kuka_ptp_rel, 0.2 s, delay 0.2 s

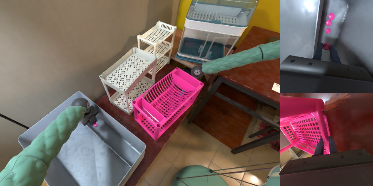R joints 64 47 -102 92 106 -43 17, 693 -173 61, -11 55 -83, 17 -81 -56, 16. L joints 77 55 -109 82 -94 60 -130, 800 490 120, -1 0 -100, 36 -93 0, 24. Torso joints 826. Base. Camera 350 377 904, 51 -27 -82, -51 -86 -3

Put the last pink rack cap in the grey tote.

R: PTP_REL {A1 0.05, A2 0.04, A3 -0.02, A4 0.09, A5 -0.04, A6 0.00, A7 0.08}
R: GRIP(0.0)
L: PTP_REL {A1 -1.78, A2 -1.53, A3 -0.44, A4 -2.56, A5 0.37, A6 -1.97, A7 -0.75}
L: GRIP(0.0)
